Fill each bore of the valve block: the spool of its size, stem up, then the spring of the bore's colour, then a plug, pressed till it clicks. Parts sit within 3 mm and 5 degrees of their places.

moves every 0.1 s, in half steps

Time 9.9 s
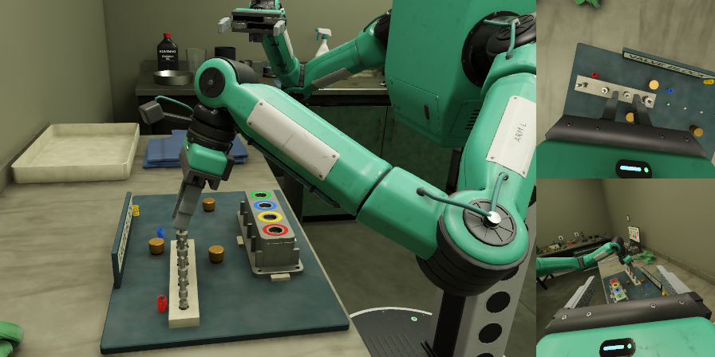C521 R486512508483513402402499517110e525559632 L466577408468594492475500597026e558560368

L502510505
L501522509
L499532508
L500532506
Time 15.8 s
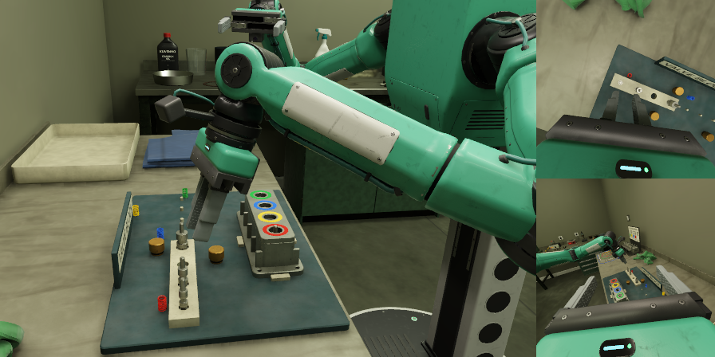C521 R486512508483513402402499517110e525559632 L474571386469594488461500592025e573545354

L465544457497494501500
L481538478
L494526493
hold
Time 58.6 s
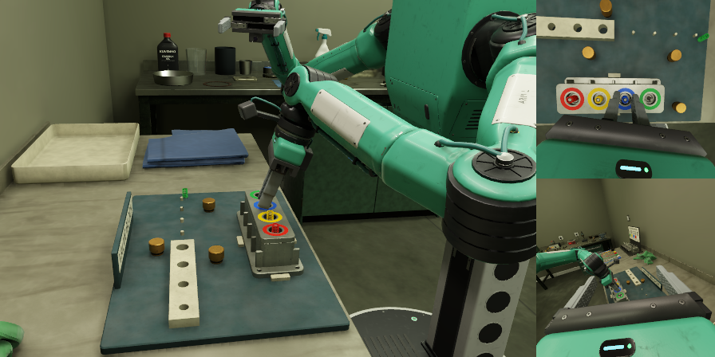C521 R486512508483513402402499517110e525559632 L498582442466594500499500600021e559544360

L501476503
L495454507
L476440523500504500500
L453440545500508500503
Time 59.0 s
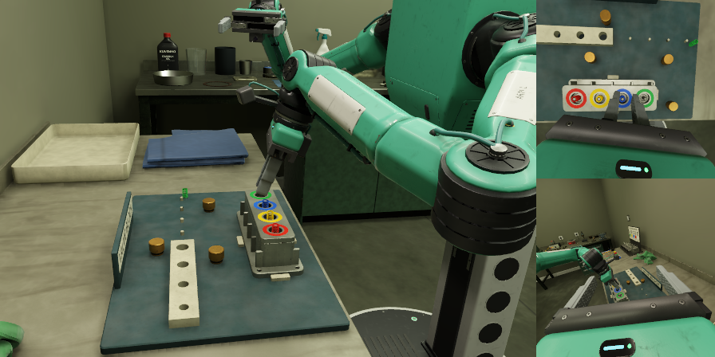C521 R487512508483513402402499517110e525559632 L496575444466594500500500600021e555541362

L436456562499512502500
L429476570499512502500
L427496571500514500500
L426508573500514500503
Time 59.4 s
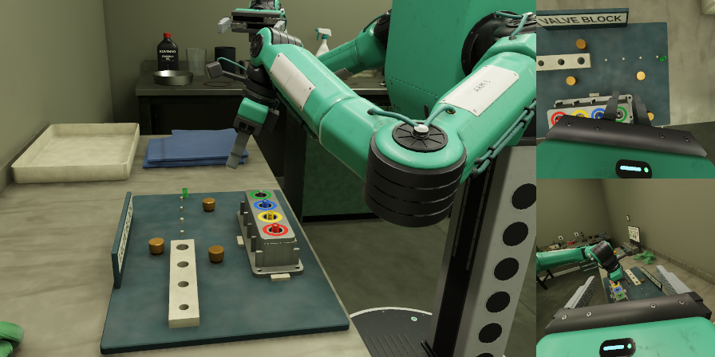C521 R486512509483513402402499517110e525559632 L481569458467594503509500600024e539540374

L426520573499514502500
L427528569499514502500
L430536568501516503500e455506564
L433544565501514503500
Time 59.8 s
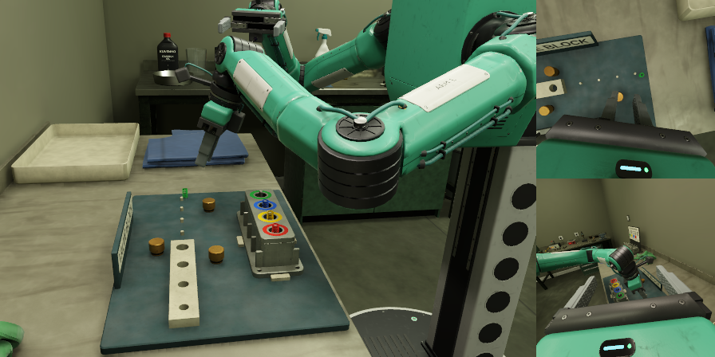C521 R486512509483513402402499517110e525559632 L468574471467594506518500598027e527542389

L441552555499510502500
L451556546499508502500
L470550529501506503500
L487538512
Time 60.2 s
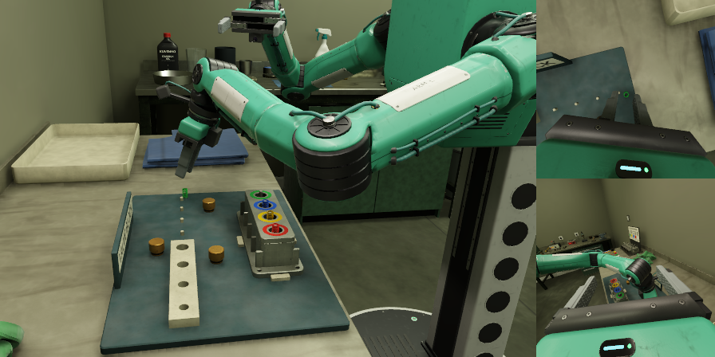C521 R486512509483513402402499517110e525559632 L456584483467594508525501597027e522546399

L497520501
L503506499
hold
hold
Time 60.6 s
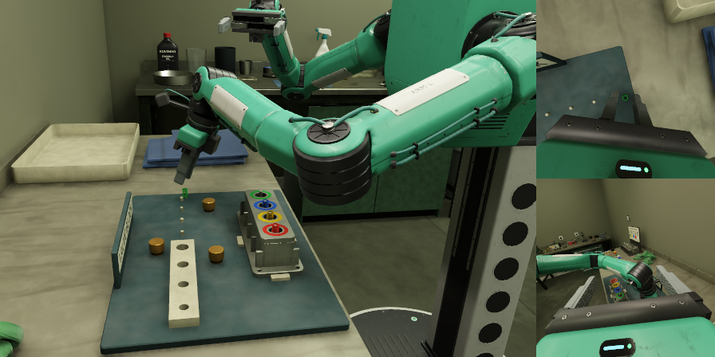C521 R486512509483513402402499517110e525559632 L455588484467594509526500597027e522547400

hold
hold
hold
L503498497
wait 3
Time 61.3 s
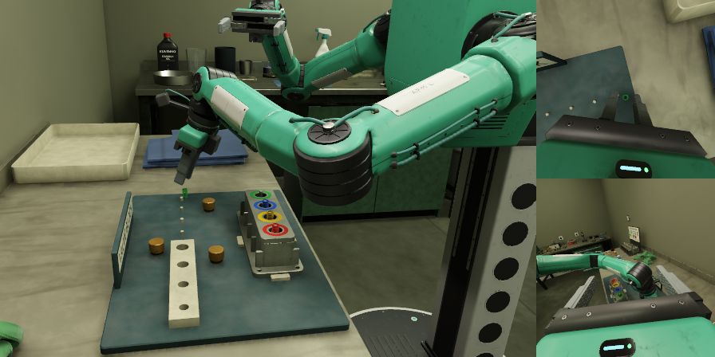C521 R486512509483513402402499517110e525559632 L455588484467594509526500597027e523547400

L502514501
L504528501
L504534501
L502528501
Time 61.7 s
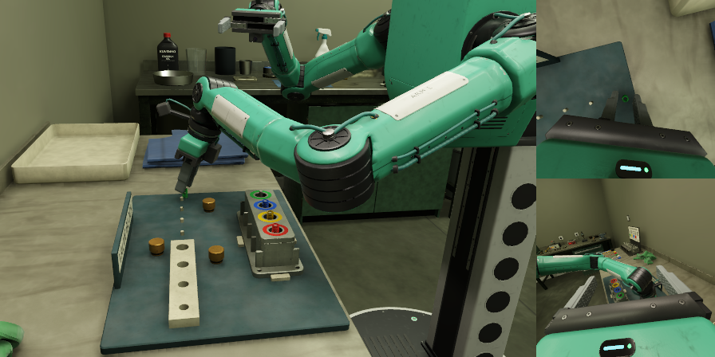C521 R486512509483513402402499517110e525559632 L455594484467594509525500597027e523549400

L503516499
L503504499
hold
L503498499500500500473
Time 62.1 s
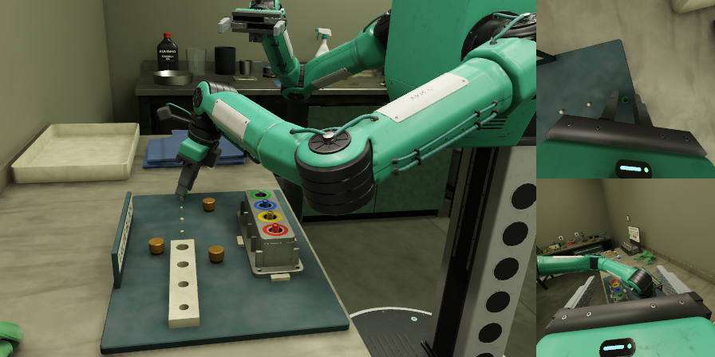C521 R486512509483513402402499517110e525559632 L455596484467594509525500597025e524550400

hold
hold
hold
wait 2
L503474497
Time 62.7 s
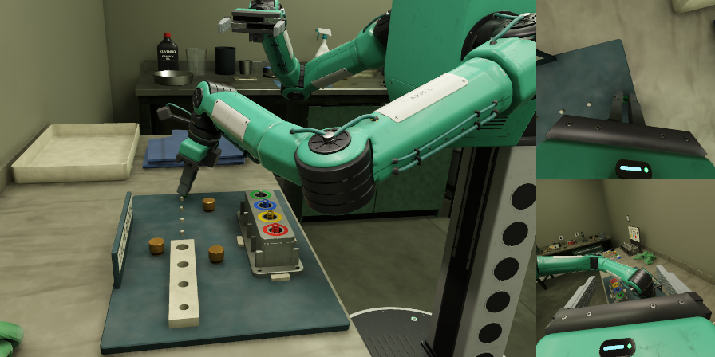C521 R486512509483513402402499517110e525559632 L455595484467594509525500597010e524550400

L508450495
L523428483500498500500
L543418471500494500500
L561424457500492500500
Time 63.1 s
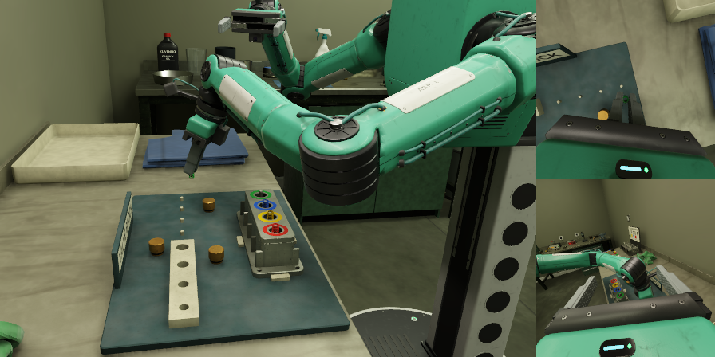C521 R486512509483513402402499517110e525559632 L461580480466594508523500597010e524545396

L573438446501490498500
L582456441501490498500
L585468438501488498500
L588480437499488497500
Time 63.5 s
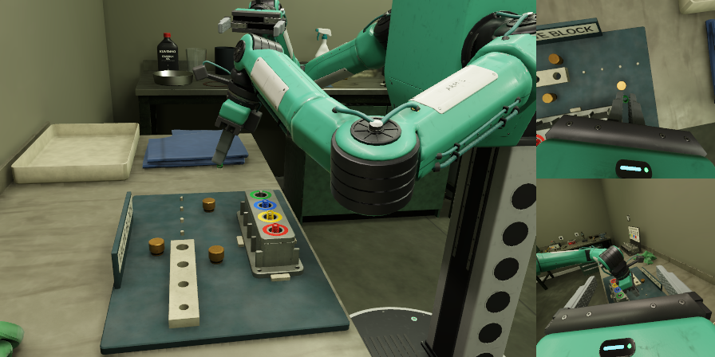C521 R486512509483513402402499517110e525559632 L478572467466594506515500599010e532542383

L588492437499490497500
L584506440500492500500
L578516446500494500500
L555524463501496498500
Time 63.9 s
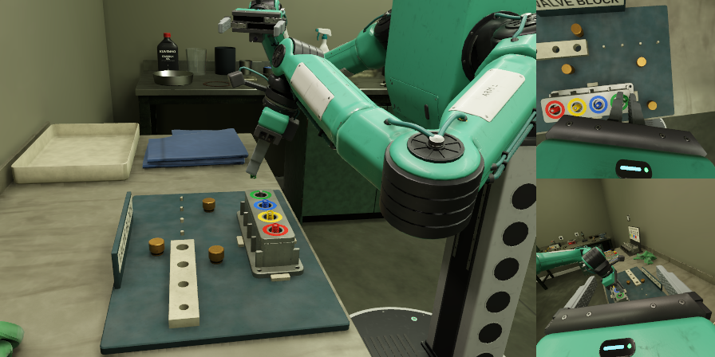C521 R486512509483513402402499517110e525559632 L492573457465594504510500599010e544542370

L529526479
L512518492
hold
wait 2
L502498501
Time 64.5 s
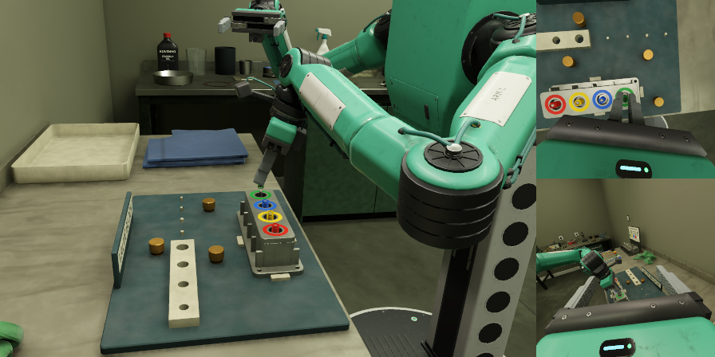C521 R486512508483513402402499517110e525559632 L496576454466594503510500600010e549544367

hold
L501498503
hold
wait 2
L503506499
